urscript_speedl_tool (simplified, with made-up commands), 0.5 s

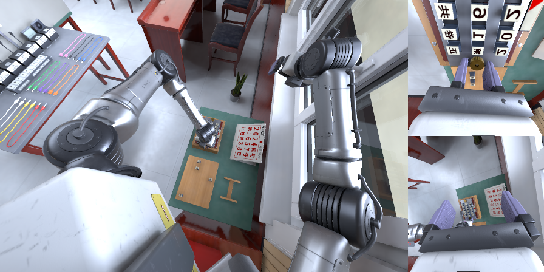R 286 358 372, 5 82 57, 91 19 -36, 94. L 7 777 263, 0 100 0, 90 0 -43, 33. Base. Head 57 68. Camera 876, 0 93 37, 100 0 0

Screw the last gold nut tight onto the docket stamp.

right: speedl(in_tool([0.000, 0.000, 0.000, 0.00, 0.00, 0.00]), a=5)
right: rq_move(0)
left: speedl(in_tool([0.001, -0.003, -0.034, -0.01, 0.00, 0.00]), a=5)
left: rq_move(63)
set_base([0.000, 0.000, 0.000])
set_head([0.00, 0.00])
